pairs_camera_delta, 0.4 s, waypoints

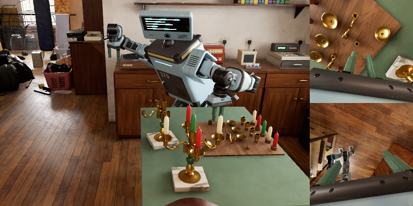R -302 -337 2053, -1 93 38, -63 -30 72, 110. L 303 73 1348, -2 92 39, -92 13 -37, 26. Base. Camera 702, 1 -93 -38

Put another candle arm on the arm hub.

R: position x=+0 y=+0 z=+0 | L: position x=+64 y=+39 z=+20 rotation rx=-1.0 ry=+18.1 rz=+6.9 | base forward=+0 left=+0 turn_left=+0.0
